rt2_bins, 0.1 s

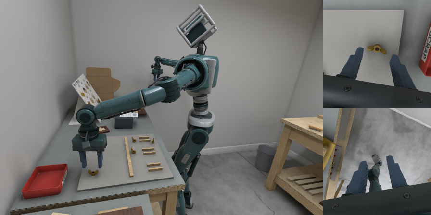R 419 -432 199, -1 -2 -100, -42 -91 2, 34. L 342 677 57, -3 -1 -100, 95 30 -3, 49. Base. Camera -29 1161 498, 22 -92 -32, -96 -25 7

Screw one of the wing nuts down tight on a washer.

0 128 128 128 128 128 128 176 128 128 123 128 127 129 141 128 128 128
